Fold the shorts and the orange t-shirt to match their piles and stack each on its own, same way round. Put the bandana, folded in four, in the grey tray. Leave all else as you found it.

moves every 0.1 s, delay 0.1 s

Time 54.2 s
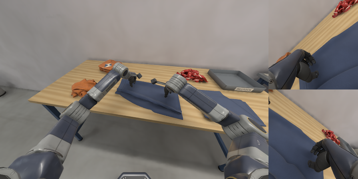C540 R559608366505599513536486592027t515526624i521567625m504568625r488568622l473570609e608585292 L501608395505599513465514408026t515474624i521433625m504433625r488432622l473430609e437587312 E500540

R498515498 L503515495
R498511499 L502511496
R499505499
hold
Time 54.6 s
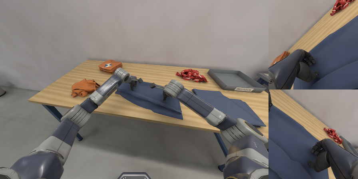C540 R558614366505599513536486592027t515526624i521567625m504568625r488568622l473570609e608589290 L502614393505599513465514408026t515474624i521433625m504433625r488432622l473430609e437592310 E500540

hold
hold
R498499497 L498500497
R497499494 L497500494
R496499491 L495499491
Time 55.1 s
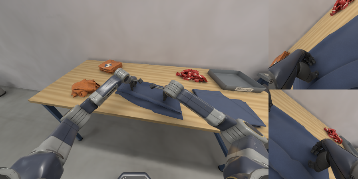C540 R558614365505599513536486592027t515526624i521567625m504568625r488568622l473570609e607590290 L502614393505599513465514408026t515474624i521433625m504433625r488432622l473430609e436592310 E500540

R495499489 L494499489
R494499488 L494500488e491503496
R494499488 L494500489e491502496
R495500488 L494499489
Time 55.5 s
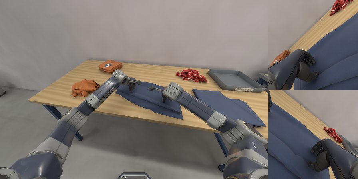C540 R556614361505599513536486592027t515526624i521567625m504568625r488568622l473570609e608591289 L500614388505599513465514408026t515474624i521433625m504433625r488432622l473430609e433594308 E500540

R495500488 L494499489
R495499488 L494500488
R494499488 L494499488
R494499489e500500501 L494499488
